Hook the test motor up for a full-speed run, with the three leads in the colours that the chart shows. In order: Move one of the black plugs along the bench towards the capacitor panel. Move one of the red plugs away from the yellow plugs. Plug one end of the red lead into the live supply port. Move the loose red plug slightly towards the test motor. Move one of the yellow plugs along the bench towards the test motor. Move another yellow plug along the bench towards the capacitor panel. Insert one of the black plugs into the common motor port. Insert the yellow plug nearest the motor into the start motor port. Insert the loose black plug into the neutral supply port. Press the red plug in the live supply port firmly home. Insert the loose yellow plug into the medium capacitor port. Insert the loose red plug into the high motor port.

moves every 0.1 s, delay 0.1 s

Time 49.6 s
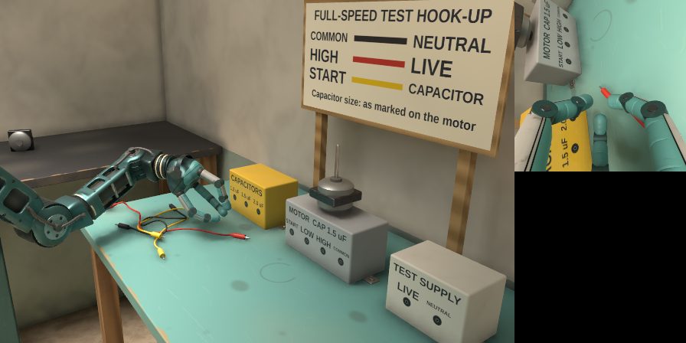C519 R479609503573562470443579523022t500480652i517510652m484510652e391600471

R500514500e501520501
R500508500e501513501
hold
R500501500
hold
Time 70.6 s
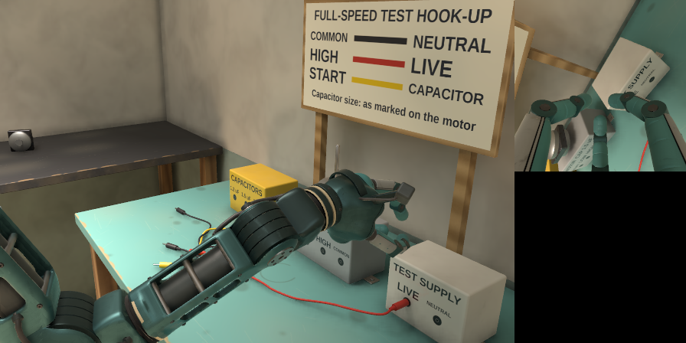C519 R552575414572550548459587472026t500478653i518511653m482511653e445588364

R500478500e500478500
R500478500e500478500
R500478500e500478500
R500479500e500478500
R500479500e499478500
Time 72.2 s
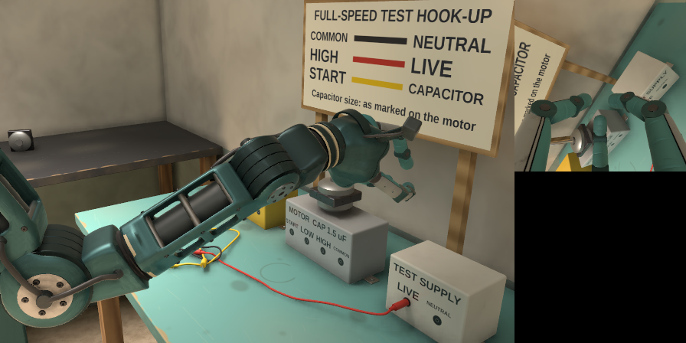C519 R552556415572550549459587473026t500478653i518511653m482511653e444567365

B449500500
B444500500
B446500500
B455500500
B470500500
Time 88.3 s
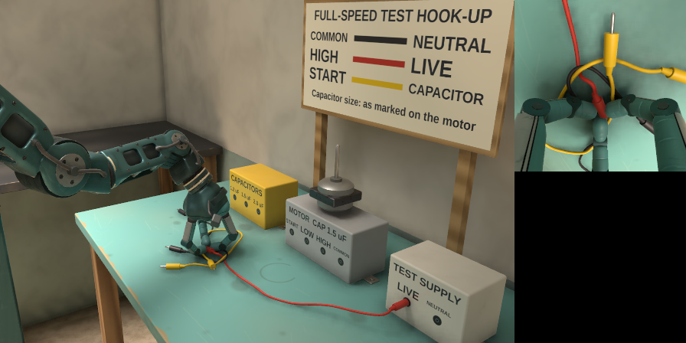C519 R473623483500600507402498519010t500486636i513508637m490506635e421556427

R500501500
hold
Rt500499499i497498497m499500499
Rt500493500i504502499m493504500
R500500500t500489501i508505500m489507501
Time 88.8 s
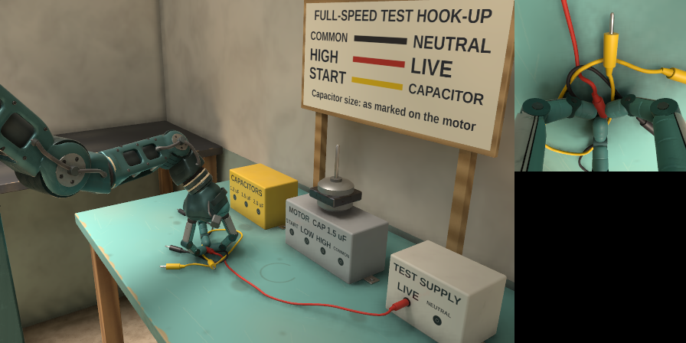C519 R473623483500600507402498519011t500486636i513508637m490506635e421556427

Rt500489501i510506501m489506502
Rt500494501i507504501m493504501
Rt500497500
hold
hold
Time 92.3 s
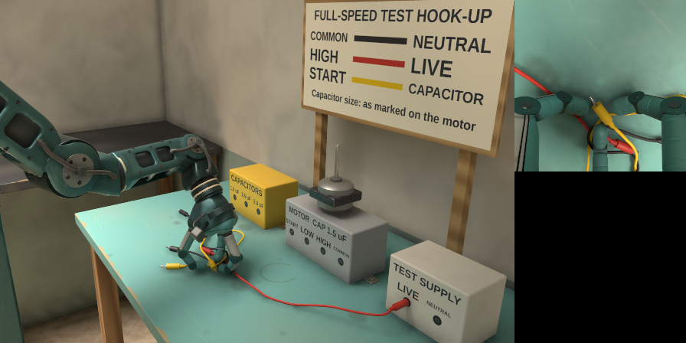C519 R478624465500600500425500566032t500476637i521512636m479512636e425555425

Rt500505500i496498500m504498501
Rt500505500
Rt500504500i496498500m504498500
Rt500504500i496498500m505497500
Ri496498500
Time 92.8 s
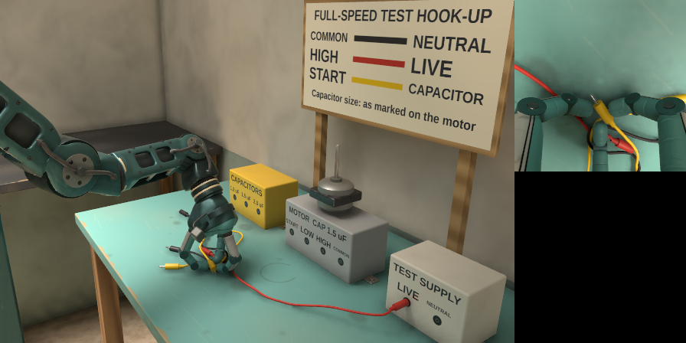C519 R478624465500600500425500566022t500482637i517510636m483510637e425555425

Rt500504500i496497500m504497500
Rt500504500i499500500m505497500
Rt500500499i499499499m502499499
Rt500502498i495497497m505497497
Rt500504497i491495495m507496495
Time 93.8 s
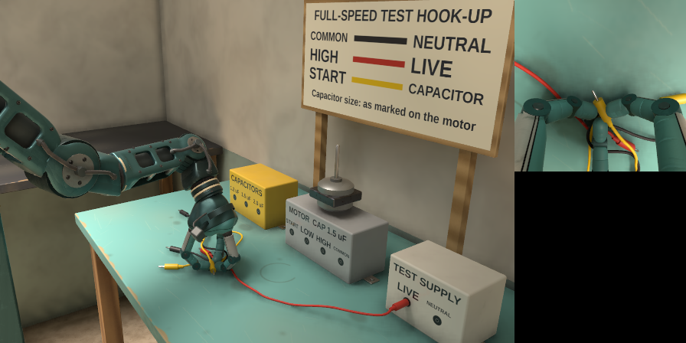C519 R478623465500600500425500566012t500487636i514508637m488507636e425555425

R500491500
R500493500
hold
hold
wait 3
R499493503500496500500
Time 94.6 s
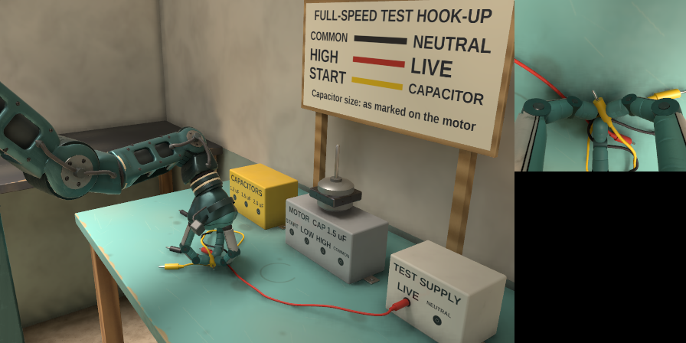C519 R478620465500600500425500566012t500487636i514508637m489507636e425556425

R499486506500492500500
R500483510500489500500
R502484513500486500500
R505485517500484500500
R509488519500483500500
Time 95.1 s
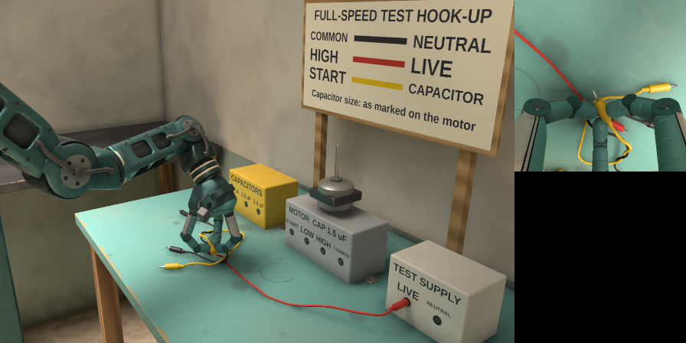C519 R478614468500600500416500555012t500487636i514508637m489507636e424556425

R513491519500483500500
R516495517501484500500
R520500514501484500500
R523506511500484499500
R524513504500488499500
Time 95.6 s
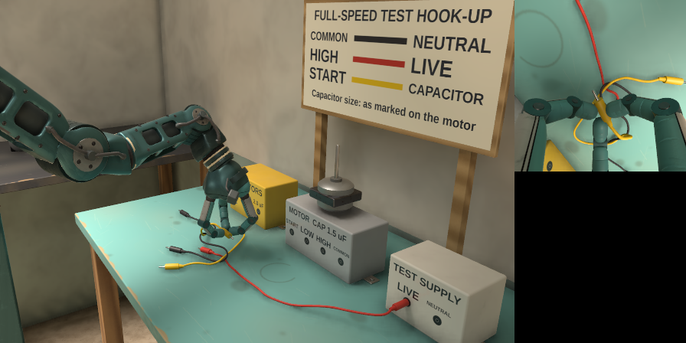C519 R485611477499600500404499527012t500487636i514508637m489507636e429550430

R523519495500493499500
R519522487500498499500
R515521483499501498500
R509518484499503498500
R504513487499503498500
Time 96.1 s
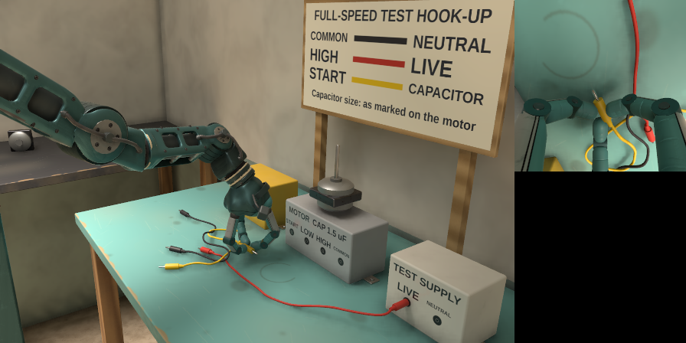C519 R496620475501600498401501516012t500487636i514508637m489507636e436543431

hold
R500502498
hold
hold
hold
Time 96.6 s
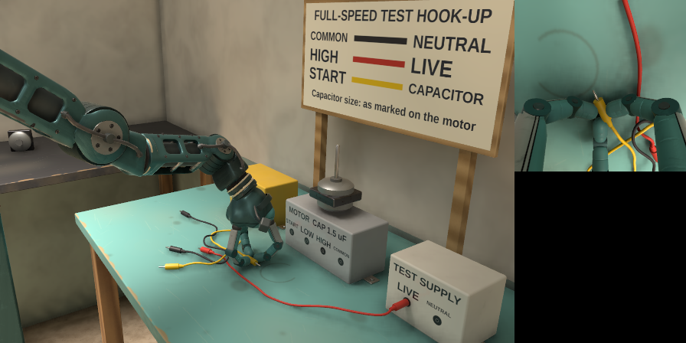C519 R497623471503600498402503519012t500487636i514508637m489507636e436544430

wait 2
R499501500
R500502500t500502498i494496496m505497497
Rt500501499i498499499m502499499
Rt500499500i501500500m499500500
Rt500498500m499501500
Rt500497500i501501500m498501500
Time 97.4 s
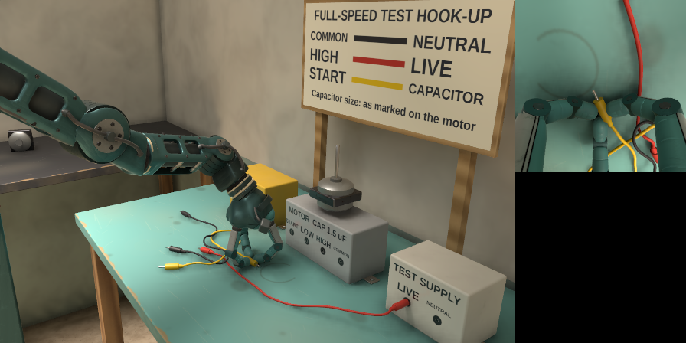C519 R497624471502600497402503519013t500487636i515509637m488507637e437543431

Rt500497500i502501500m498501500
Rt500494500i505503499m494503499
Rt500491500i506504499m492504499
Ri504502499m493504500
hold
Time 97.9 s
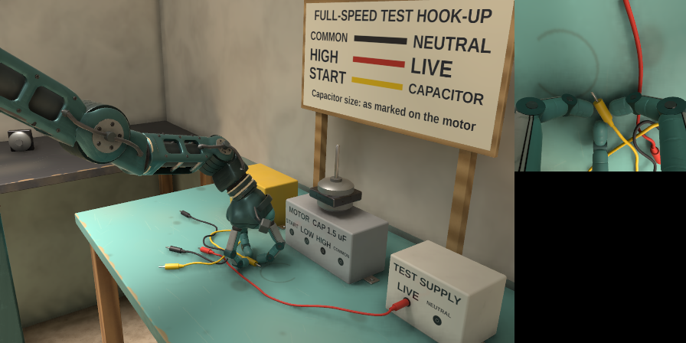C519 R497624471503600497402503519025t500480636i520511636m483510636e437543431

hold
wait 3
R500499500
hold
hold
R499500499
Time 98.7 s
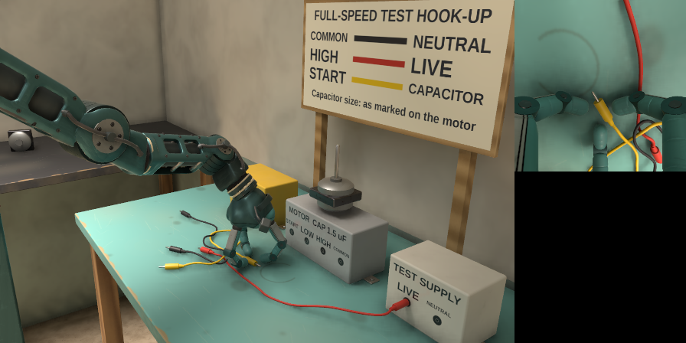C519 R497624471503600498402503519033t500475636i521512636m479512636e437543431

hold
hold
R500493500
R500487500
R500481500
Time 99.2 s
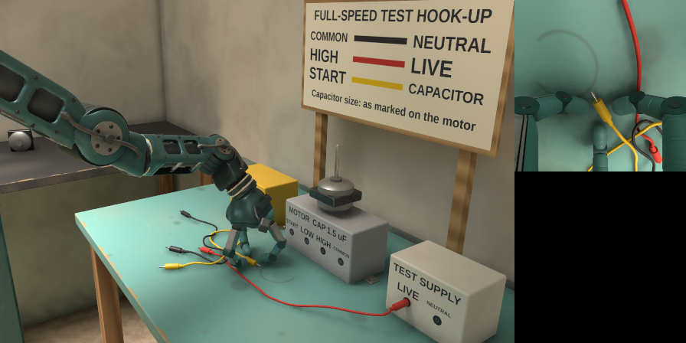C519 R497623471502600498402503519033t500475636i521512636m479512636e436544430

R500478500500501501500
R498480502502507502500
R497484503504515504500
R495487505505523505500
R494490506506529506500
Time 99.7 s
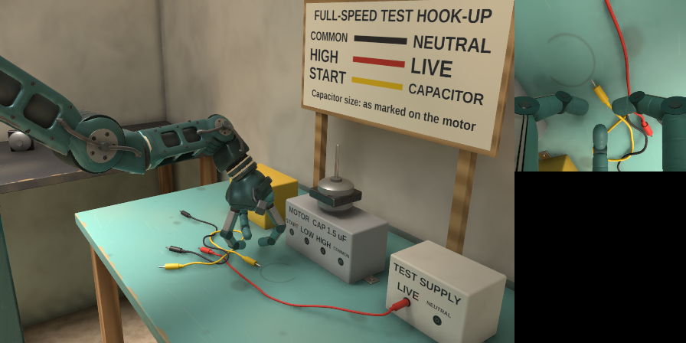C519 R496613472500600500404500529033t500475636i521512636m479512636e435546429

R493492506507532505500
R492493505506534505500
R492495503505534504500
R492496503504534502500
R492498502503534501500
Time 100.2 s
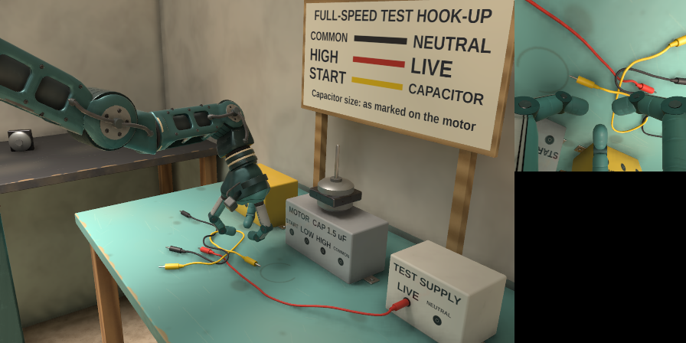C519 R493609475495599513435487575033t500475636i521512636m479512636e440538433

R491498502503534501500
R490499502503534501500
R489501502502535501500
R489502502502535502500
R489503503502534502500
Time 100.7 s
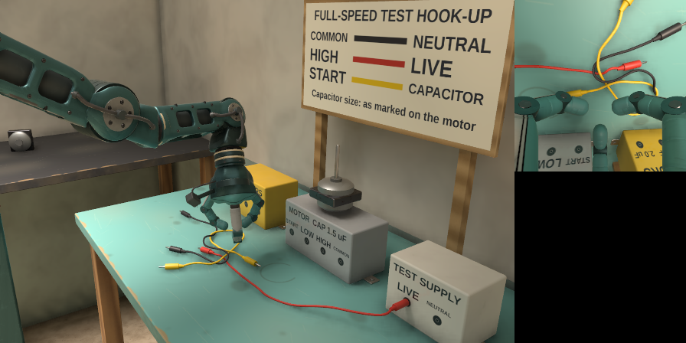C519 R488609476504598519491481598033t500475636i521512636m479512636e440535435

R488503504503534502500
R488503506503534503500
R488504506503534504500
R489504506503534504500
R489504504503534505500
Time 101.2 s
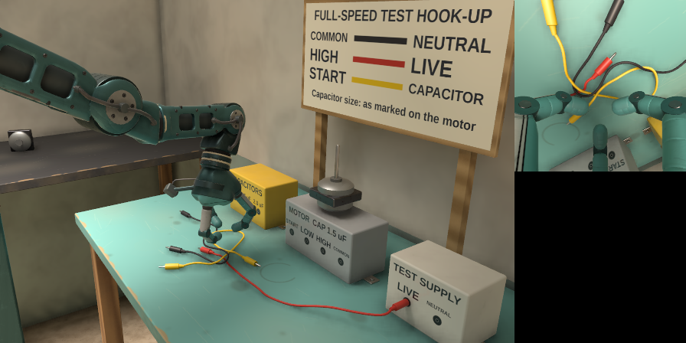C519 R482610479511598519549478584033t500475636i521512636m479512636e441533436

R490504503503534505500
R490505501502534505500
R489506499501534506500
R488506496500534507500
R485507493499534507500
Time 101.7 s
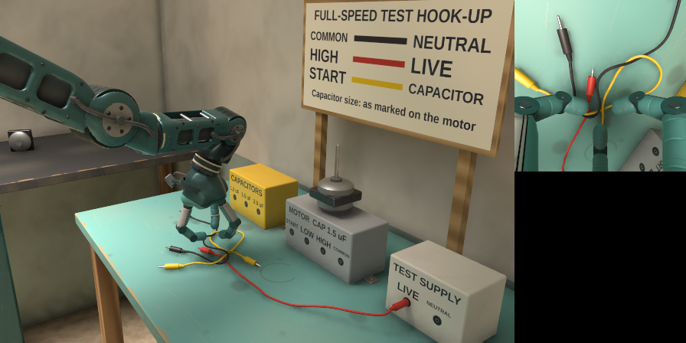C519 R476613480513598514590482539033t500475636i521512636m479512636e440538432

R480507487497533508500
R475507482497532508500
R471507478496529508500
R469506476496525507500
R473505478497518505500
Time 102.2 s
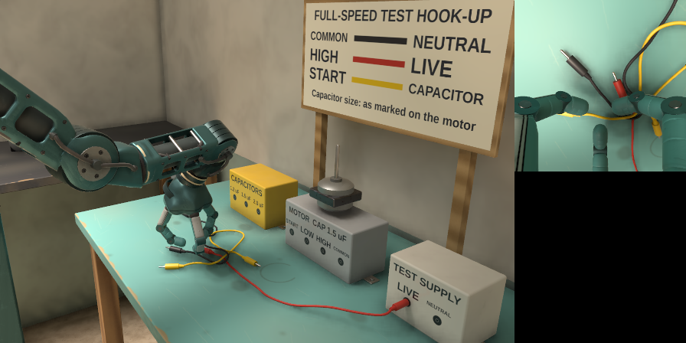C519 R465616473505600504599496483033t500475636i521512636m479512636e432553422

R479505482498512503500
R489503490499506502500
R497501497499502501500
hold
hold
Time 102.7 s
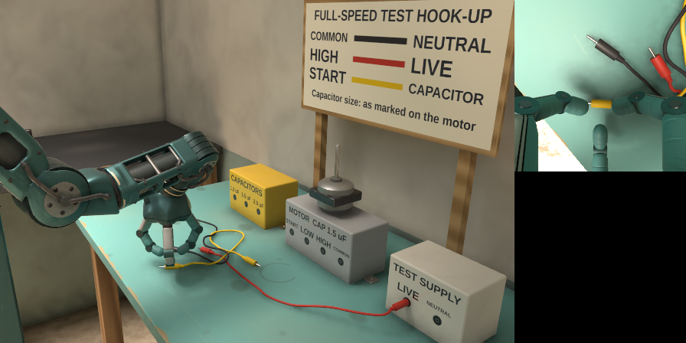C519 R456618465500600500593500464033t500475636i521512636m479512636e425562413

R500506502500505500500
R500512503500510500500
R500514502500509500500
R500512501
R500510500
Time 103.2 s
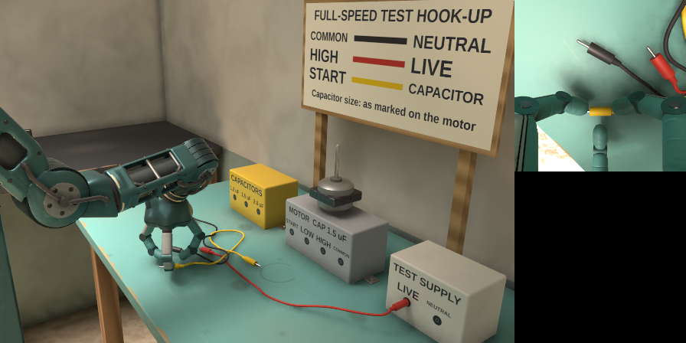C519 R456622466500600500590500456033t500475636i521512636m479512636e425562413

R501508500
hold
R500501500t500500501
Rt500503501i498499501m502499501
Rt500505501i496498501m504498501
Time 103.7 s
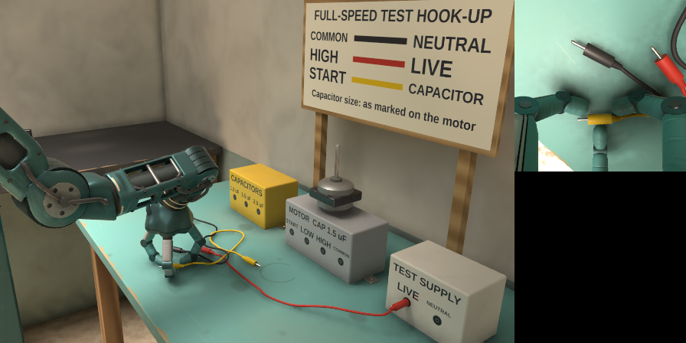C519 R457625466500600500589500455032t500476636i521512636m479512636e425562413

hold
Rt500504500i496498500m504498500
Rt500503500i496498500m504497500
Rt500503500i496498500m504497500
Rt500503500i496498500m504498500
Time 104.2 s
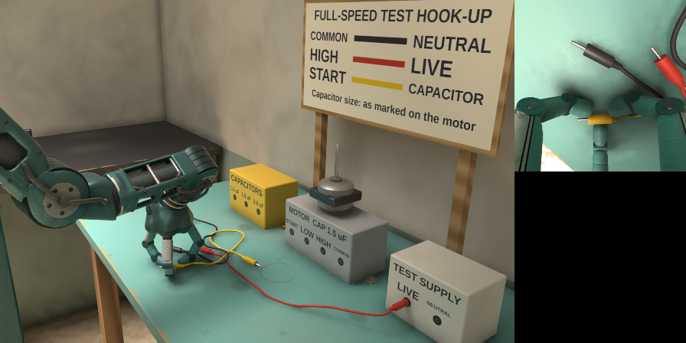C519 R457625466500600500589500455021t500482636i516509636m484509636e425562413

Rt500504500i500500501m499500500
Rt500499500i499500500m501499500
Rt500500499i497498498m504498498
Rt500502498i494497496m507496496
Rt500503498
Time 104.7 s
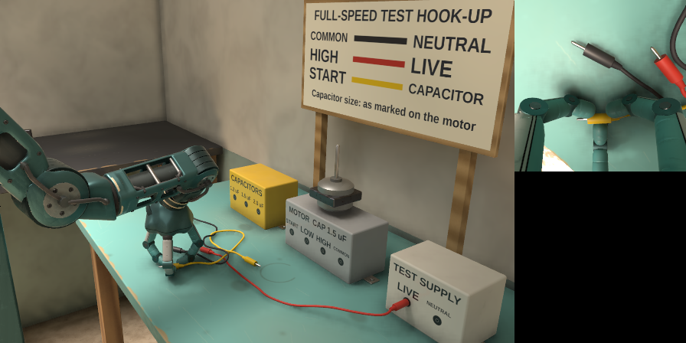C519 R457625466500600500589500455017t500484636i514508636m485509636e425562413

hold
R500498500
R500495500
R500492500
R500491500
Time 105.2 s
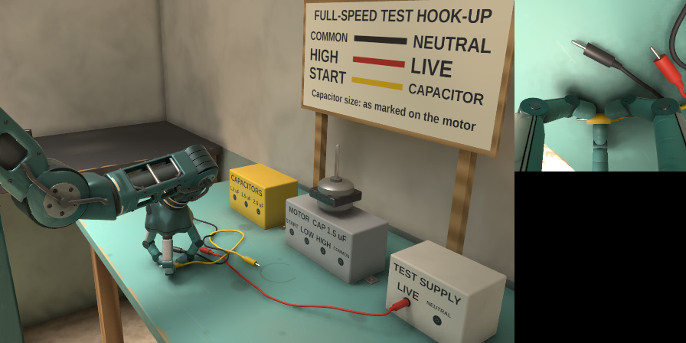C519 R457624466500600500589500455015t500485635i513508635m486508636e425562413

R500494500
hold
hold
hold
R498494505500505500500
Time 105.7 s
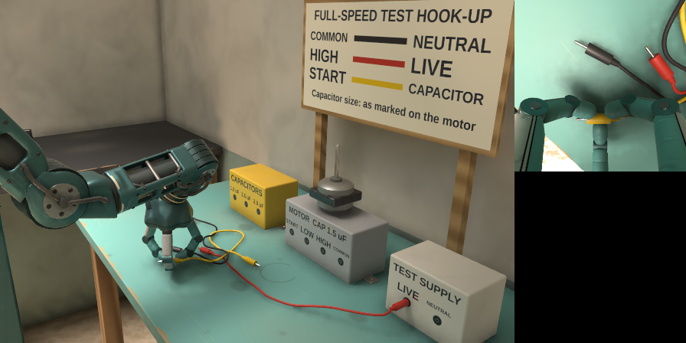C519 R457622466500600500589500455015t500485635i513508635m486508636e424562413

R497488510500511500500
R495483519500515500500
R495483525499517500500
R496485531499518500500
R497490534500518500500
